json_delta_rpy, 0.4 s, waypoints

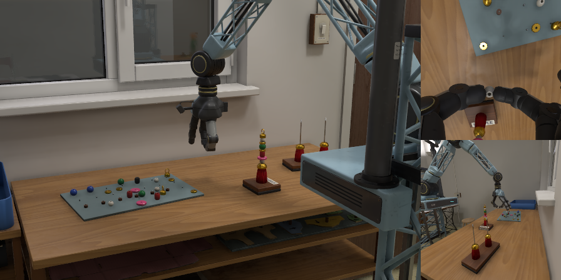R 664 262 146, 0 1 -100, 98 -18 0, 9, tips 0 -19 158, 30 107 169, 0 13 160, -30 108 169. Base. Camera -875 940 629, 88 -39 -26, -41 -91 0

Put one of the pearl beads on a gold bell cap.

{"arm": {"position": {"x": 30.4, "y": -130.9, "z": 66.1}, "rotation": {"roll": 0.1, "pitch": -0.1, "yaw": 17.4}, "grip": 0.00, "thumb": {"thumb_x": 0.0, "thumb_y": 2.7, "thumb_z": -1.4}, "index": {"index_x": 0.0, "index_y": 0.1, "index_z": -0.1}, "middle": {"middle_x": 0.0, "middle_y": -4.8, "middle_z": -2.7}, "ring": {"ring_x": 0.0, "ring_y": 0.1, "ring_z": -0.1}}}
